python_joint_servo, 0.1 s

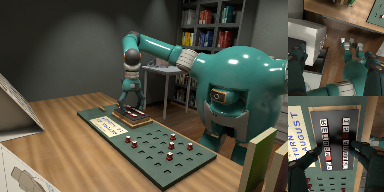R joints 142 102 -117 127 -79 76 59, 401 -331 67, -1 0 -100, -98 20 1, 65, tips 0 -41 145, 12 41 146, -12 41 146. L joints 150 97 -73 118 -46 115 -26, 327 278 321, 0 -1 -100, -1 -100 1, 126, tips 0 75 145, 12 -74 147, -12 -74 147. Torso joints 366. Base. Camera 1002 219 376, -75 -60 -29, -63 77 4
right.servo_j([2.478, 1.782, -2.038, 2.209, -1.370, 1.333, 1.031])
right.gripper.move(0.065)
right.move_thumb(0.000, -0.041, 0.145)
right.move_index(0.012, 0.041, 0.146)
right.move_middle(-0.012, 0.041, 0.146)
left.servo_j([2.620, 1.686, -1.266, 2.062, -0.809, 2.002, -0.447])
left.gripper.move(0.126)
left.move_thumb(0.000, 0.075, 0.145)
left.move_index(0.012, -0.074, 0.147)
left.move_middle(-0.012, -0.074, 0.147)
torso.move(0.366)
base.move(0.000, 0.000, 0.000)

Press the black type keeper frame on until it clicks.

right.servo_j([2.473, 1.777, -2.035, 2.202, -1.356, 1.341, 1.026])
right.gripper.move(0.071)
right.move_thumb(0.000, -0.047, 0.147)
right.move_index(0.012, 0.042, 0.147)
right.move_middle(-0.012, 0.041, 0.147)
left.servo_j([2.622, 1.683, -1.265, 2.058, -0.809, 2.005, -0.446])
